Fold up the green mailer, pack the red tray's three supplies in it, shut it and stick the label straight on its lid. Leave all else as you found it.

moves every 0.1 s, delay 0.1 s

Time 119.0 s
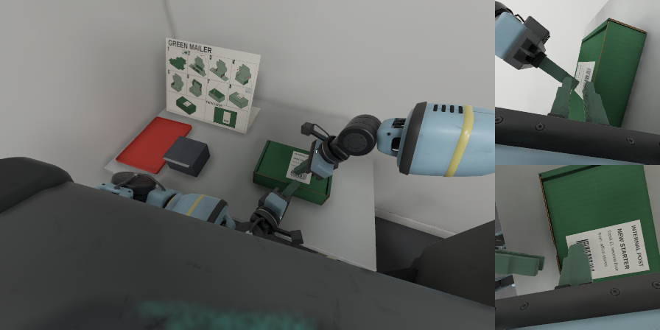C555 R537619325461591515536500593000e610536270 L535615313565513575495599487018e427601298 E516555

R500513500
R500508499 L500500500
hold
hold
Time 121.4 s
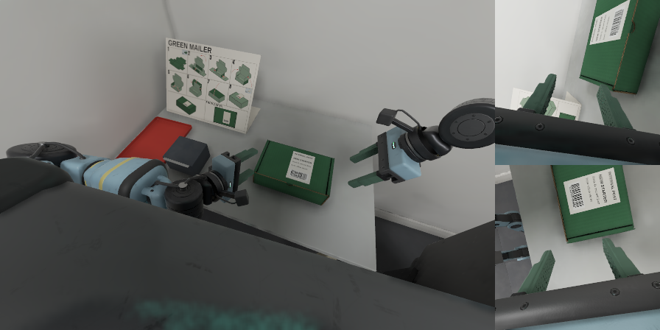C555 R567597312460591515536500593070e631528242 L504600323563532570488594468060e393578302 E516555

R500500500
hold
L500500499
hold
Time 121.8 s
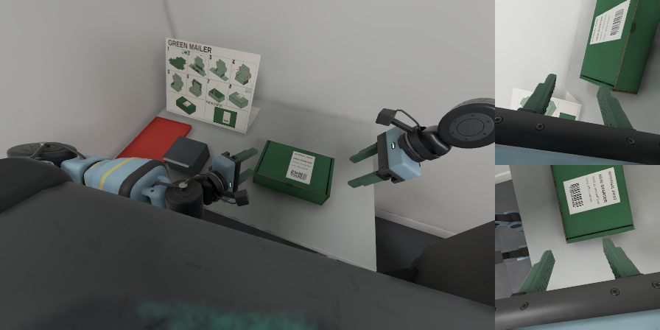C555 R567597312460591515536500593070e631528242 L504600323563532570488594468060e394578302 E516555

hold
hold
hold
hold
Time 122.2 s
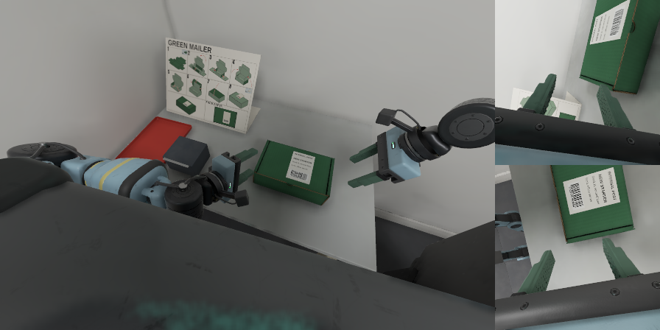C555 R567597312460591515536500593070e631528242 L504600323563532570488594468060e394578302 E516555

hold
hold
hold
hold
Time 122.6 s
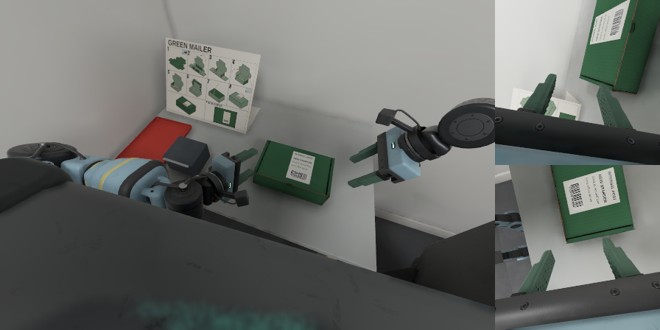C555 R567597312460591515536500593070e631528242 L504600323563532570488594468060e394578302 E516555

done
